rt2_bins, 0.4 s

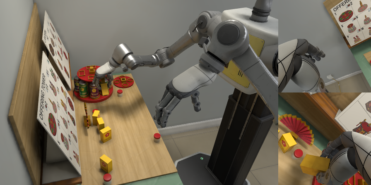R 572 -431 177, -4 -15 -99, 98 -18 -1, 29, tips 15 28 134, 26 72 135, 7 73 135, -11 46 60. L 572 239 515, 0 0 -100, -100 0 0, 104, tips 9 10 133, 25 -112 135, 7 -113 135, -11 -113 131. Base. Camera 907 649 948, -37 -72 -59, -90 43 4

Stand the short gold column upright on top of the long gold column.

0 131 73 161 69 138 125 220 128 128 128 128 128 128 128 128 128 128 128 128 128 128 128 128 128 128 0 128 128 128 128 128 128 128 128 128 128 128 128 128 128 128
